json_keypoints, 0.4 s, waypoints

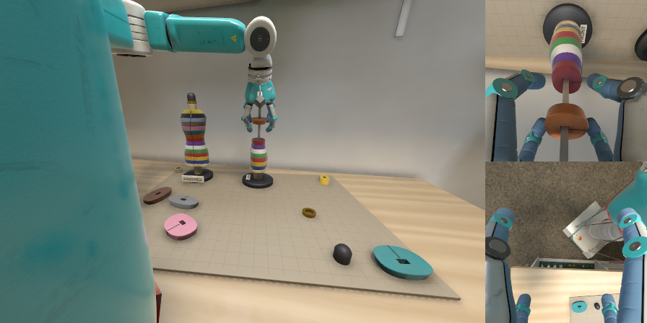R 312 -222 439, -28 -20 -94, -9 98 -19, 126, tips 0 -73 123, 72 0 123, 0 72 123, -72 0 123. L 461 471 215, 29 32 -90, -95 -6 -32, 62, tips 0 37 123, 37 0 123, 0 -38 123, -38 0 123. Base. Head 56 18. Camera 129 77 261, 54 78 -31, 82 -57 0
{"right": {"points": [345.6, -197.3, 551.1, 318.4, -293.2, 452.2, 305.0, -150.3, 425.1], "thumb": [0.0, -72.5, 123.2], "index": [72.4, 0.0, 123.3], "middle": [0.0, 72.4, 123.3], "ring": [-72.4, 0.0, 123.3]}, "left": {"points": [427.2, 433.0, 323.4, 422.4, 468.8, 201.8, 500.4, 473.4, 228.0], "thumb": [0.0, 37.5, 123.2], "index": [37.4, 0.0, 123.3], "middle": [0.0, -38.4, 123.0], "ring": [-38.2, 0.0, 122.8]}, "base": [0.0, 0.0, 0.000], "head": [0.969, 0.318]}

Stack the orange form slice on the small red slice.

{"right": {"points": [344.0, -197.5, 551.7, 318.0, -293.1, 452.1, 304.7, -150.1, 425.4], "ring": [-72.3, 0.0, 123.3]}, "left": {"points": [430.7, 437.6, 274.0, 428.3, 468.1, 153.2, 493.1, 472.8, 172.0], "thumb": [0.0, 37.4, 123.5], "index": [37.7, 0.0, 123.4], "middle": [0.0, -24.3, 120.1], "ring": [-22.7, 0.0, 119.2]}, "base": [-0.3, 0.0, 0.000], "head": [0.967, 0.320]}
